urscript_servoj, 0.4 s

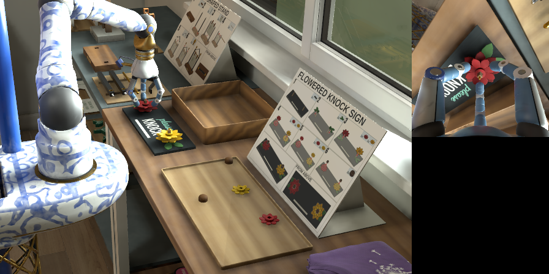R joints -86 53 -57 91 49 65 -2, 385 388 48, -2 0 -100, 95 31 -2, 45, tips 0 -29 145, 26 13 146, -29 15 146. Torso joints 473. Base. Camera -149 -1531 930, 32 83 -46, 93 -36 2
servoj([-1.5015, 0.9227, -1.0024, 1.5926, 0.8556, 1.1363, -0.0378])
rq_move(174)
set_thumb([0.000, -0.029, 0.145])
set_index([0.026, 0.013, 0.146])
set_middle([-0.029, 0.015, 0.146])
set_torso([0.473])
set_base([0.000, 0.000, 0.0000])

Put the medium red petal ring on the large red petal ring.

rq_move(140)
set_thumb([0.000, -0.041, 0.146])
set_index([0.036, 0.020, 0.146])
set_middle([-0.036, 0.020, 0.147])
set_base([0.000, 0.000, -0.0001])
